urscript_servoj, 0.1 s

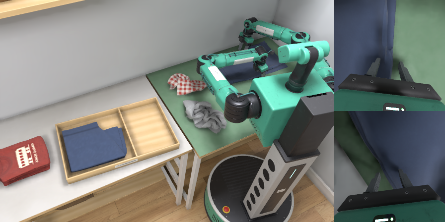R joints 89 13 -107 40 -70 80 -72, 788 -161 809, -8 10 -99, -99 -11 7, 53. L joints 79 3 -92 88 74 -67 2, 542 -184 809, 11 -33 -94, -99 -10 -8, 53. Torso joints 545. Base. Camera -727 818 2166, 62 -18 -76, -25 -97 3
servoj([1.5508, 0.2247, -1.8652, 0.6931, -1.2277, 1.3937, -1.2485]) # right
rq_move(132) # right
servoj([1.3818, 0.0565, -1.6031, 1.5353, 1.2885, -1.1710, 0.0267]) # left
rq_move(132) # left
set_torso([0.545])
set_base([0.000, 0.000, 0.0000])

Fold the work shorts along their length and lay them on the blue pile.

servoj([1.5358, 0.2227, -1.8669, 0.6892, -1.2327, 1.3791, -1.2516]) # right
servoj([1.3674, 0.0555, -1.6115, 1.5282, 1.2760, -1.1600, 0.0245]) # left
set_base([0.000, 0.000, -0.0003])
